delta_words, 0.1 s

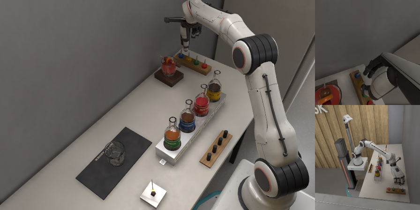R 122 774 1106, 1 100 -2, 5 2 100, 34, tips 21 39 176, 34 94 178, 9 95 178, -14 57 94, -30 55 84. Base. Camera 916, -2 74 67, 100 3 0

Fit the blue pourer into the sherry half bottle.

R left 12 down 21 away 36 tipaway 1 open 1t500500500i500500500m500500499r500500500l500500500
